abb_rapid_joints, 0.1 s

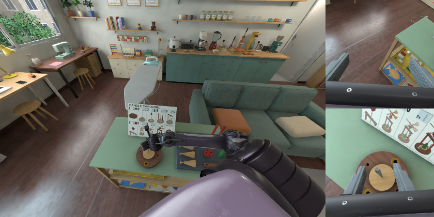R joints 15 47 -50 109 -19 -57 -100, 506 -163 201, 58 0 -82, 0 -100 0, 50. L joints -1 113 -111 141 74 1 -112, 241 398 347, 83 -2 -56, 7 -99 13, 110. Torso joints 917. Base. Head -34 43. Camera 138 -30 873, 60 -42 -69, -56 -83 2
T_ROB_R: MoveAbsJ [15.4,46.9,-49.7,108.7,-19.0,-57.4,-100.0], vmax, fine, tool0;
T_ROB_R: g_MoveTo 49.7;
T_ROB_L: MoveAbsJ [-1.0,113.0,-110.7,140.8,74.4,1.0,-112.1], vmax, fine, tool0;
T_ROB_L: g_MoveTo 110.0;
Set_torso [916.5];
Set_base [0.0,0.0,0.0];
Set_head [-34.2,43.1];

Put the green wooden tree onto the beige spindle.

T_ROB_R: MoveAbsJ [10.4,51.6,-45.2,117.1,-22.0,-60.1,-95.4], vmax, fine, tool0;
T_ROB_L: MoveAbsJ [-1.1,113.1,-110.8,140.9,74.6,1.1,-112.2], vmax, fine, tool0;
Set_head [-34.0,43.1];
